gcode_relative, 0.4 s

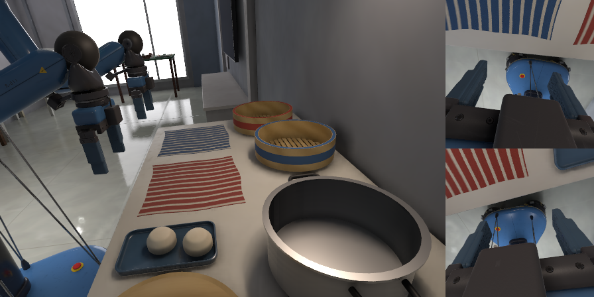R 507 -125 150, 0 0 -100, 0 -100 0, 94. L 491 237 149, 0 0 -100, 0 -100 0, 94. Base. Camera 782 -648 390, -3 91 -42, 100 0 -9

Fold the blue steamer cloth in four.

M100 (base) 54.2 27.5 -0.1
